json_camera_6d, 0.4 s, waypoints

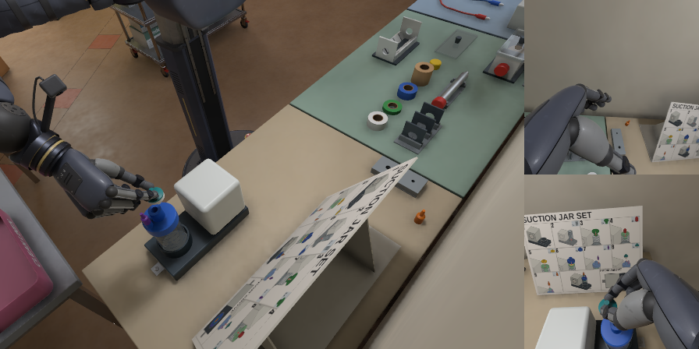R -193 28 569, 63 19 76, 48 67 -57, 0, tips 15 35 125, 17 55 126, 7 45 62, -10 43 56, -22 42 51. L 323 -380 642, -42 90 10, -82 -43 37, 96, tips 15 12 123, 21 -106 124, 4 -106 125, -13 -107 122, -28 -104 102. Camera 683, -9 -60 -79
{"right": {"position": [-0.193, 0.028, 0.569], "rotation": [0.613, -0.717, -0.332, 0.480, 0.671, -0.565], "gripper": 0.000, "thumb": [0.015, 0.035, 0.125], "index": [0.017, 0.055, 0.126], "middle": [0.007, 0.045, 0.062], "ring": [-0.010, 0.043, 0.056], "little": [-0.022, 0.042, 0.051]}, "left": {"position": [0.323, -0.380, 0.642], "rotation": [-0.377, -0.070, -0.924, -0.825, -0.429, 0.369], "gripper": 0.096, "thumb": [0.015, 0.012, 0.123], "index": [0.021, -0.106, 0.124], "middle": [0.004, -0.106, 0.125], "ring": [-0.013, -0.107, 0.122], "little": [-0.028, -0.104, 0.102]}}

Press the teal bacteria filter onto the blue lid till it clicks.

{"right": {"position": [-0.229, 0.043, 0.565], "rotation": [0.594, -0.741, -0.314, 0.517, 0.651, -0.556], "gripper": 0.000, "thumb": [0.016, 0.044, 0.122], "index": [0.018, 0.046, 0.123], "middle": [0.007, 0.045, 0.062], "ring": [-0.010, 0.043, 0.055], "little": [-0.021, 0.041, 0.051]}, "left": {"position": [0.324, -0.380, 0.642], "rotation": [-0.377, -0.070, -0.924, -0.824, -0.429, 0.369], "gripper": 0.096, "thumb": [0.015, 0.012, 0.123], "index": [0.021, -0.106, 0.124], "middle": [0.004, -0.106, 0.125], "ring": [-0.013, -0.107, 0.122], "little": [-0.028, -0.104, 0.102]}}
